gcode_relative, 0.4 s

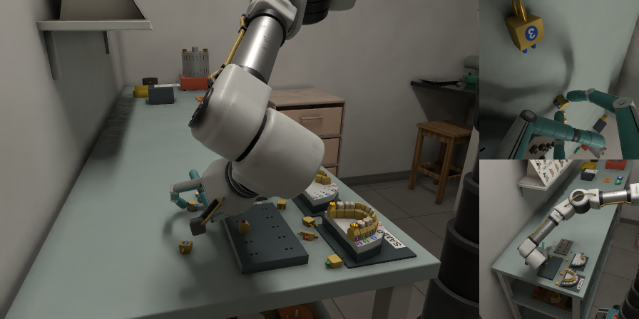R 602 -35 11, 32 -74 -59, 24 -54 81, 49, tips 0 53 154, 17 9 200, -17 10 200. Base. Camera 606 518 311, -15 -92 -36, -99 16 -1

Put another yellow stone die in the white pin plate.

G91 G1 X-0.3 Y-0.1 Z-2.9 A0.0 B0.0 C0.0 S48.1
